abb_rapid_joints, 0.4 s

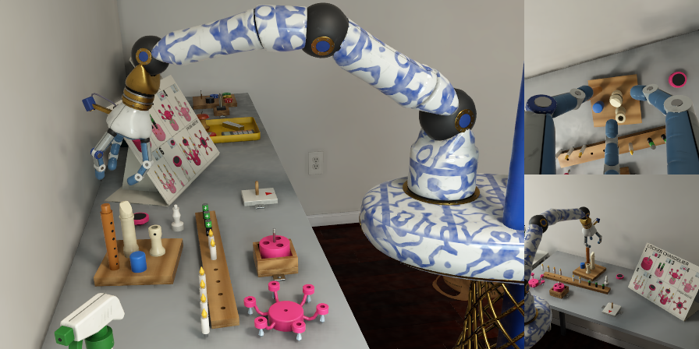R joints -32 51 -38 60 36 55 114, 727 160 216, 38 8 -92, -43 -87 -26, 56, tips 0 -36 146, 31 18 147, -31 18 147. Torso joints 519. Camera 246 1168 623, 16 -92 -37, -99 -16 -3
MoveAbsJ [-32.0,51.0,-38.3,60.4,36.2,55.2,114.5], vmax, fine, tool0;
g_MoveTo 55.8;
Set_thumb [0.0,-35.7,146.4];
Set_index [31.1,18.1,146.6];
Set_middle [-31.1,18.1,146.6];
Set_torso [518.6];

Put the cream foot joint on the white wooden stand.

MoveAbsJ [-37.8,40.5,-37.1,77.1,31.9,48.1,100.5], vmax, fine, tool0;
g_MoveTo 56.0;
Set_thumb [0.0,-35.4,145.6];
Set_index [31.3,18.3,146.7];
Set_middle [-31.3,18.3,146.7];
